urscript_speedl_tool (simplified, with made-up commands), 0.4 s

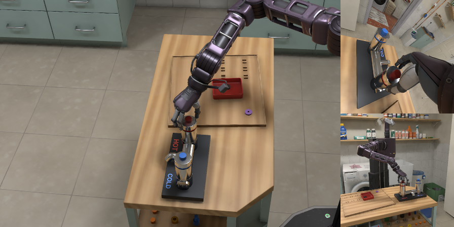R -11 1176 1111, 0 100 0, -79 0 -61, 57, tips 13 5 105, 20 74 105, 5 74 105, -8 35 53, -18 33 49. Base. Camera 1319, -4 72 70, 100 6 0

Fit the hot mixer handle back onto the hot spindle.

speedl(in_tool([0.002, -0.005, -0.025, 0.00, 0.00, 0.00]), a=5)
rq_move(77)
set_thumb([0.000, 0.000, 0.000])
set_index([0.000, 0.000, 0.000])
set_middle([0.000, 0.000, 0.000])
set_ring([0.000, 0.000, 0.005])
set_little([0.000, 0.000, 0.000])
set_base([0.000, 0.000, 0.000])
